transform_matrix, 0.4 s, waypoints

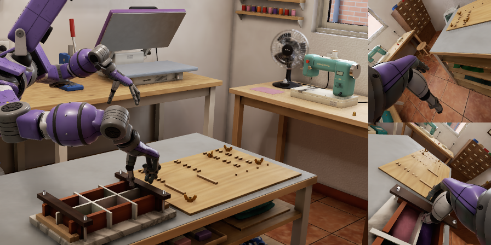R 537 -492 86, 0 3 -100, 78 63 2, 43, tips 15 16 125, 24 74 126, 7 74 125, -10 40 65. L 455 302 121, 0 0 -100, -100 0 0, 96, tips 15 12 123, 21 -106 124, 4 -106 125, -13 -107 122. Base. Camera 531 -1898 654, 8 96 -27, 100 -7 4
right matrix: -0.627 0.779 -0.001 0.537 0.778 0.627 0.031 -0.492 0.025 0.019 -1.000 0.086; gripper: 0.043; thumb: 0.015 0.016 0.125; index: 0.024 0.074 0.126; middle: 0.007 0.074 0.125; ring: -0.010 0.040 0.065
left matrix: 0.001 -1.000 -0.002 0.455 -1.000 -0.001 0.001 0.302 -0.001 0.002 -1.000 0.121; gripper: 0.096; thumb: 0.015 0.012 0.123; index: 0.021 -0.106 0.124; middle: 0.004 -0.106 0.125; ring: -0.013 -0.107 0.122
base: 0.000 0.000 0.000

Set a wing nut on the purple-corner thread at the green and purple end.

right matrix: -0.627 0.779 -0.002 0.538 0.778 0.627 0.031 -0.492 0.025 0.017 -1.000 0.110; gripper: 0.040; thumb: 0.016 0.019 0.125
left matrix: 0.002 -1.000 -0.002 0.455 -1.000 -0.002 0.001 0.302 -0.001 0.002 -1.000 0.121
